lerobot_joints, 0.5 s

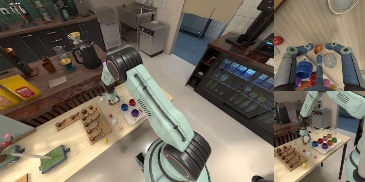R joints -10 47 91 -3 35 70, 525 91 30, 0 -1 -100, 52 -85 1, 38, tips 0 -26 146, 24 14 146, -24 14 146. Torso joints 289. Base. Camera 35 169 754, 52 -34 -78, -54 -84 0
{"j1.pos": -9.6, "j2.pos": 47.4, "j3.pos": 91.0, "j4.pos": -3.0, "j5.pos": 34.8, "j6.pos": 70.5, "grip.pos": 27, "thumb_x.pos": 0.0, "thumb_y.pos": -26.0, "thumb_z.pos": 146.4, "index_x.pos": 23.8, "index_y.pos": 14.1, "index_z.pos": 146.4, "middle_x.pos": -23.9, "middle_y.pos": 14.1, "middle_z.pos": 146.4, "t1.pos": 289.2, "forward.pos": 0.0, "left.pos": 0.0, "turn_left.pos": 0.0}

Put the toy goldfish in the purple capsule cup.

{"j1.pos": -9.6, "j2.pos": 48.2, "j3.pos": 90.9, "j4.pos": -3.1, "j5.pos": 33.9, "j6.pos": 70.5, "grip.pos": 16, "thumb_x.pos": 0.0, "thumb_y.pos": -17.3, "thumb_z.pos": 146.4, "index_x.pos": 16.6, "index_y.pos": 9.3, "index_z.pos": 146.4, "middle_x.pos": -16.6, "middle_y.pos": 9.8, "middle_z.pos": 146.5, "t1.pos": 289.3, "forward.pos": 0.0, "left.pos": -0.1, "turn_left.pos": 0.0}
